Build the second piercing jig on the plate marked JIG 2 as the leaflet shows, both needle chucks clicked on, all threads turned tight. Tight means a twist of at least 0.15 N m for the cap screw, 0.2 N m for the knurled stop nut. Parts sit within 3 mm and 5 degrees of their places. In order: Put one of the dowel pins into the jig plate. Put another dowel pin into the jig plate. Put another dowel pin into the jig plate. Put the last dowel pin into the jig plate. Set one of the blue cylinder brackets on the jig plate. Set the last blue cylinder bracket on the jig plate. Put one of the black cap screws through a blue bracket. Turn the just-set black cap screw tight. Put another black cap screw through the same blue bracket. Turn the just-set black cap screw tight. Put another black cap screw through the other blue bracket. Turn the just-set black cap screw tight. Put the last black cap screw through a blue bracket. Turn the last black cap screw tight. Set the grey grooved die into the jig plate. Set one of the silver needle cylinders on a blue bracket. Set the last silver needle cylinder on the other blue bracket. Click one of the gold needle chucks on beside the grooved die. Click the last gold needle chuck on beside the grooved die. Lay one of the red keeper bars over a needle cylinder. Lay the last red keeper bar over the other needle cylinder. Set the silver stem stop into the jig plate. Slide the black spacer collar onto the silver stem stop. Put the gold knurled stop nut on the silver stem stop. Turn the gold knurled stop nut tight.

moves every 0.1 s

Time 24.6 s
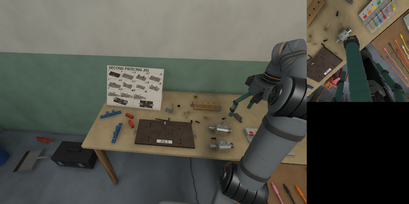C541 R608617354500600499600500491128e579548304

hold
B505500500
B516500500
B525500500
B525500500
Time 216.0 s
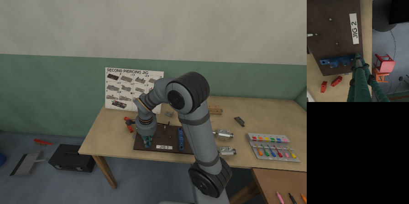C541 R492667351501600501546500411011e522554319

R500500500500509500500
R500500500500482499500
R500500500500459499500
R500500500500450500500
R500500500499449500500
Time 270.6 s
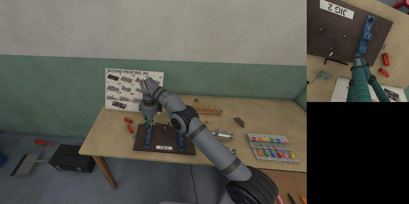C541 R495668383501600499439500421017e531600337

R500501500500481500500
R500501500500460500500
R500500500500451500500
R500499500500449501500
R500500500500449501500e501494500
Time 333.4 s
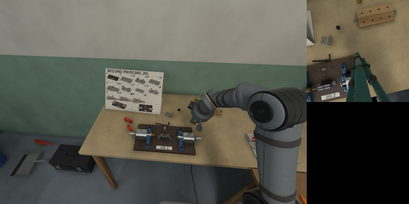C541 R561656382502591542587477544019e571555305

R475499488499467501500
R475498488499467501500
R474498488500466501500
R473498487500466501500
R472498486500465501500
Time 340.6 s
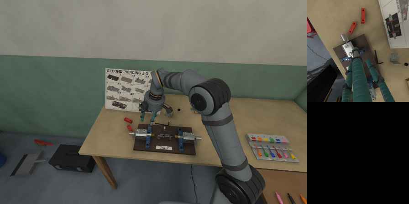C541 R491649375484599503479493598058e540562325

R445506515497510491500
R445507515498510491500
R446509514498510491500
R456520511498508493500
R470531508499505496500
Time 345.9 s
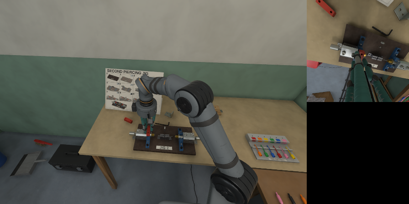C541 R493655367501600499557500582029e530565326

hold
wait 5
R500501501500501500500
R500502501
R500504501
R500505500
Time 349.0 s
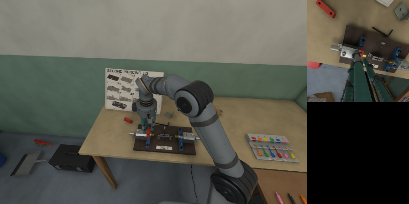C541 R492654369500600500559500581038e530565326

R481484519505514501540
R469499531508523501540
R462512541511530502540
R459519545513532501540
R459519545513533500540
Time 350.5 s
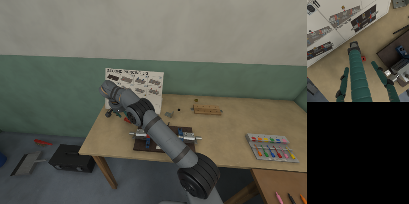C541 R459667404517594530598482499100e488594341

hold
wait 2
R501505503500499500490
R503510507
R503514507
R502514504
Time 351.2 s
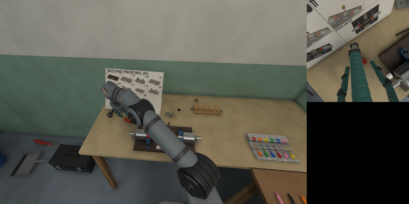C541 R459671406517594530598482500090e488597342

R501509502
R501505501500500500460
R500502501500500500460
R500501501500500500460
R500500500500500500460
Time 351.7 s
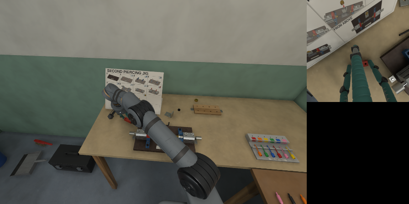C541 R460674407517594530598482500075e488598343

R500500500500500500460
R500500500500500500490
R500500500500500500490
R500500500500500500490
hold
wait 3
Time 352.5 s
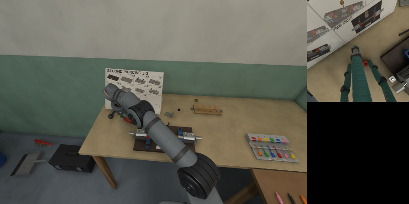C541 R460674407517594530598482500070e488598343

R500490500
R501480500
R504470497500499500500
R509466494500497500500
R520472490500487500500
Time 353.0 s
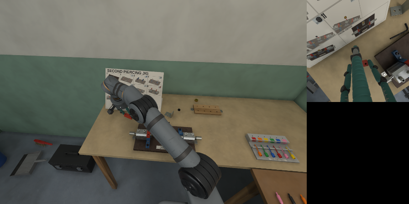C541 R463660405515594531598483505070e491590341

R529483486500477499500
R537489481499472500500
R541491476498469500500
R544492474498467500500
R545492474498466500500
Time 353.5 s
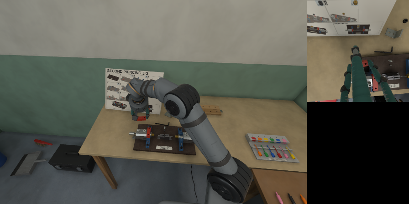C541 R481655395499593535583481552070e522570329

R545493475498466500500
R545493475498467500500
R545493475499467500500
R545492475499466500500
R545492475499466499500
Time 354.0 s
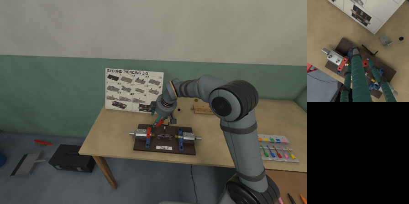C541 R508650380477594526529481594070e551557315

R545493475498466499500
R545493475499466500500
R545493475499466500500
R541498477499469500500
R534505482499472499500
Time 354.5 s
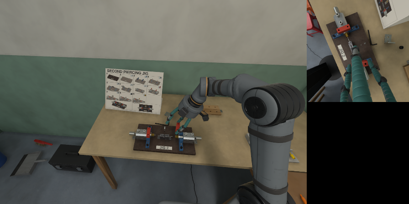C541 R532648366467594508470482594070e569554308

R522513489499482499500
R511520495499493499500
R504518498
R501510500500500500500
R501504500
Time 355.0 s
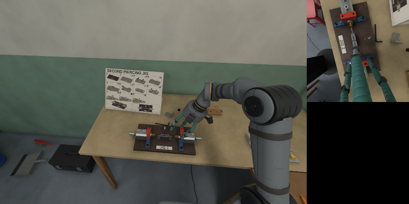C541 R536655363467594503459483590070e572557311

hold
R500500500
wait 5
R500501499499499500500
R499502499
R499503500499500500500
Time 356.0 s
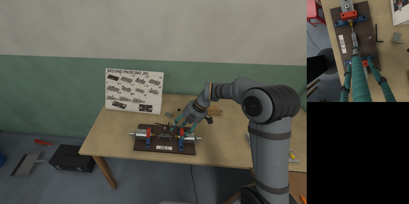C541 R536656363467594502459484590070e572557312

R500505500
R501506500
R500506500
R500505500
R500505500
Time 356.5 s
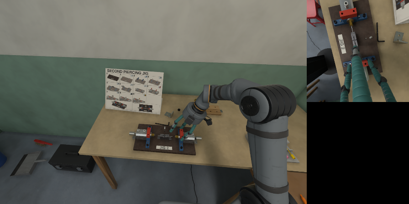C541 R536659363467594501459484590070e571558313

R500505500
R500505500
R500505500
R500500500
hold
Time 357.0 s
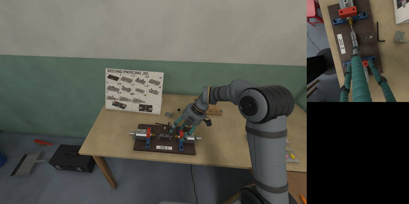C541 R536660363467594502459484590070e571559313

hold
hold
hold
hold
R500500500500500500510
hold
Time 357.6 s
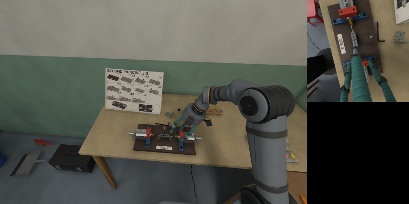C541 R536660363467594502459484590073e571559313

hold
hold
R500498500
R500489500
R500480502500500499500
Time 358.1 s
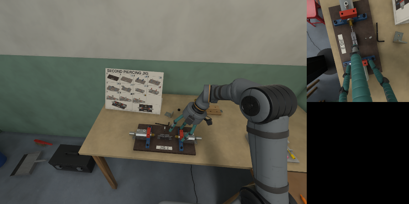C541 R536657363467594502459484590080e571558312

R499474511500502497500
R499477523499505495460
R498495540498509492500
R497513553498512490500
R496521559498513488500
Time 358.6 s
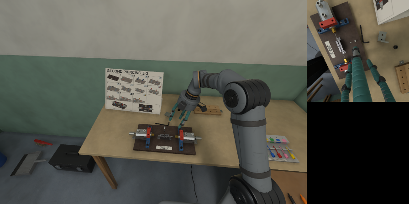C541 R535653383480598503471491595060e565560323

R496521558498513488500
R497519554498513489500
R498517549498512490500
R498514539498509492500
R498511528499506494500
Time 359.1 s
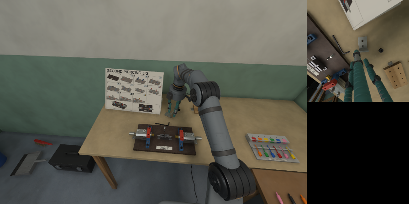C541 R534662407498600499490501599040e549579349

R500506517500504496500
R500503508501502498500
R500501503
hold
R500500501
hold
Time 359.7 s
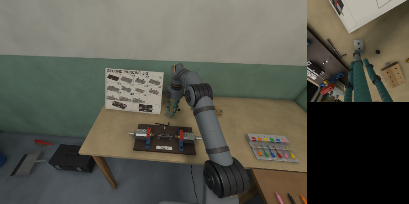C541 R534663411500600499492501600040e545584354

hold
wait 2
R501502502500502499490
R502505505500504499500
R502510507500505500500
R503515506500504500500
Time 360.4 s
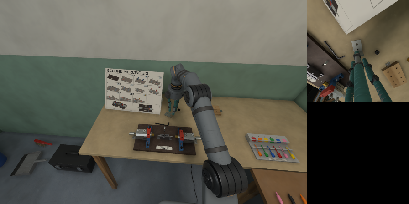C541 R535666413501600499497501600030e545586356

R502515504
R500514501
R500509500
R501505500
hold
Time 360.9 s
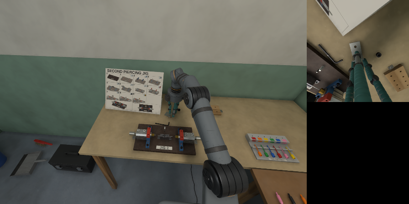C541 R535672414501600499499501600030e545589357

hold
R499500500
R499500500500501500470
R500500500
R500500500500500500500
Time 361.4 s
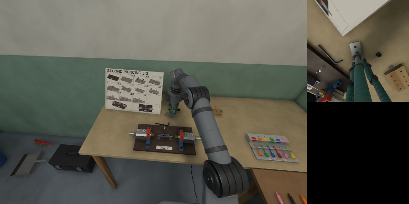C541 R535672414501600499500501600023e545589357

hold
hold
hold
hold
hold
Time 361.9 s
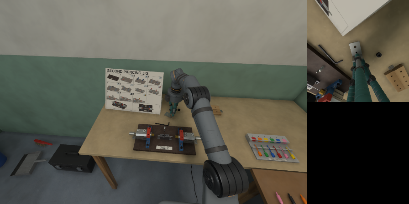C541 R535672414501600499500501600012e545589357

hold
hold
R500492500
R500483498500501500500
R497477491500507500500
R493477482500514499500e501480484
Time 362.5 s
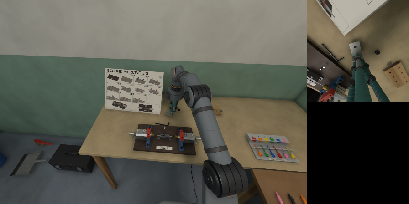C541 R535666412501600500504500600012e545585355

R489483471500522499500
R486490463500528499500
R484493459500531500500
R484493459499532500500
R485493459498532499500
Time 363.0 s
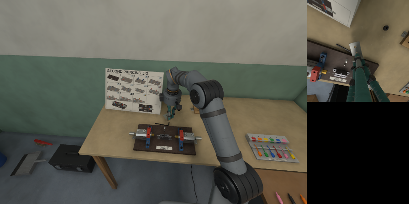C541 R527660393503600500553498585012e545571340

R485494460498531499500
R485495463499528499500
R488496468499525499500
R491501477499518500500
R495506487499510500500
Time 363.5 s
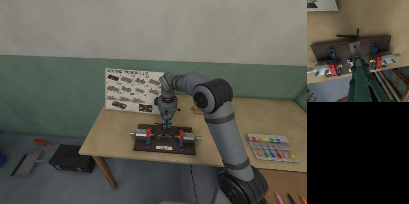C541 R520658375505600498586497551012e544564328

R498507495499505500500
R499505499
R500502500
hold
hold
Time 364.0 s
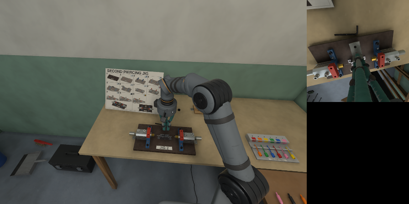C541 R520661374505600497588497547012e544564328

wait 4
R499501500501501501500
R497502500502503503500
R497503500503504504500
R498504500
R499505500
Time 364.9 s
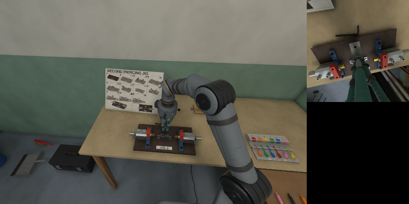C541 R518662374500600500590500543012e545564327

R499506500
R500506500
R500505500
R500505500
R500505500
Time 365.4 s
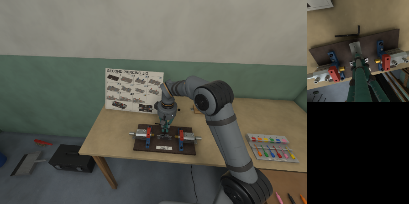C541 R518665374500600500590500543012e545566328

R500505500
R500505500
R500505500
R500505500
R500505500
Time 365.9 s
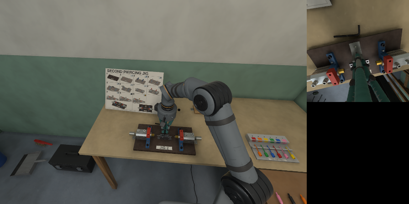C541 R518668374501600500590499543012e544567329

R500499500
hold
hold
hold
hold
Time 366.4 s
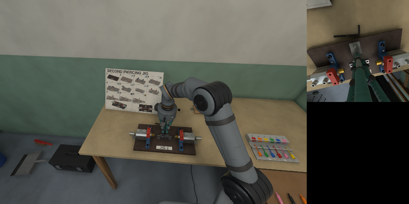C541 R518668374500600500590500543012e544566328

hold
R500500500500500500510
hold
hold
hold
R500497500
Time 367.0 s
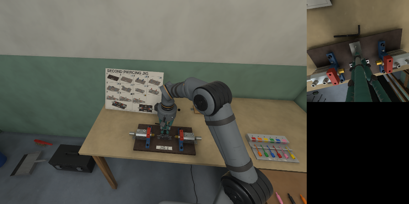C541 R518668374500600500590500543022e544566328

R500487500
R502477503
R506470511
R512475523501499499528
R521493539503498499500
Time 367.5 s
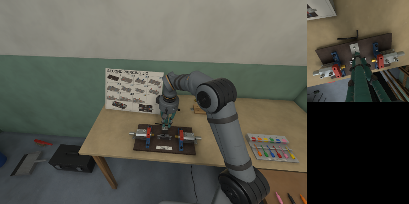C541 R521656379501600501590499544023e546563329

R527509551504498499500
R529515556504498500500
R529516556504499500500
R530516556505499499500
R529515555505498499500
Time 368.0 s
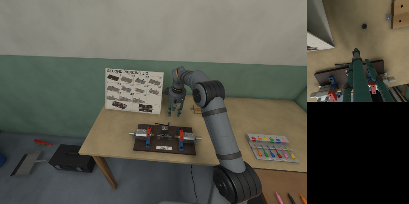C541 R536663408501600507589496546050e549576347

R527515553505498499500
R525514548505498499500
R520511538505499500500
R513507527504499500500
R508504516
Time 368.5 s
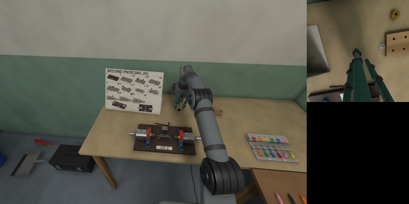C541 R548669429501599512587493548050e550595361

R503502508
hold
hold
hold
hold
hold
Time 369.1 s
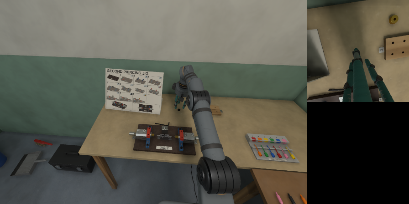C541 R549669431501599514587492548050e550598362

hold
hold
R501506502500501500490
R501512503
R501515503500500500500
R501514502
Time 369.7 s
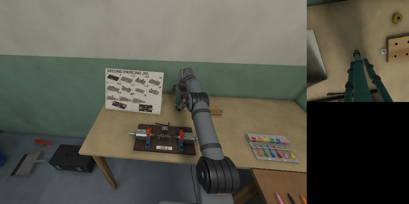C541 R549674432501599513587492548040e550601363

R501509502
R500505501500500500460
hold
hold
hold
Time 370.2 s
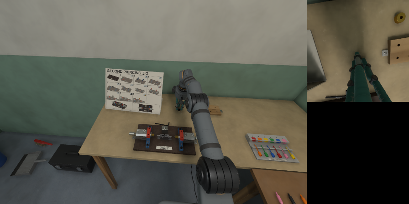C541 R549676432501599513587492548024e550603364

hold
hold
hold
hold
R500490499
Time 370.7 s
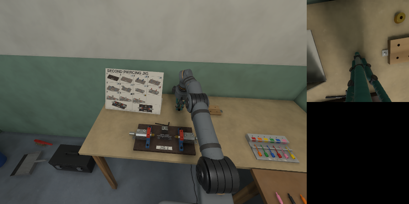C541 R549676432501599513587492548023e550603363

R498480498
R492480489
R486485479e505465482
R484486473
R478489463499500501500
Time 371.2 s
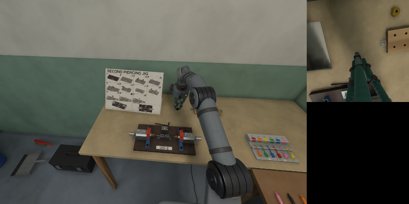C541 R543667423502599514587491548023e551589356

R469493452
R465494446498500500500
R465493445
R467494449
R469496453
